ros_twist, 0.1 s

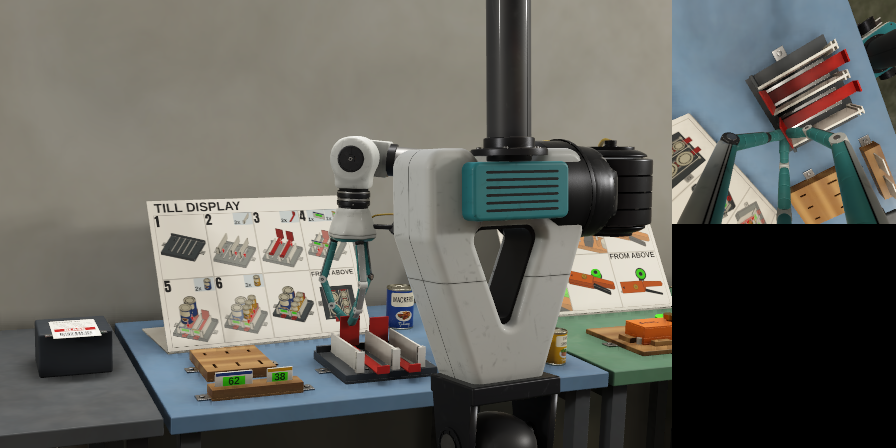R 575 -97 896, -2 2 -100, -43 90 3, 0, tips 0 -4 198, 7 5 199, -4 3 199. Base. Camera -892 672 1298, 89 -44 -14, -45 -89 2

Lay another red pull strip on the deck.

twist: {linear: {x: 0.001, y: -0.002, z: -0.015}, angular: {x: 0.00, y: 0.12, z: 0.00}}
gripper: {position: 0.015}
thumb: {thumb_x: 0.000, thumb_y: 0.000, thumb_z: 0.000}
index: {index_x: 0.000, index_y: 0.000, index_z: 0.000}
middle: {middle_x: 0.000, middle_y: 0.000, middle_z: 0.000}
cmd_vel: {linear: {x: 0.000, y: 0.000}, angular: {z: 0.00}}
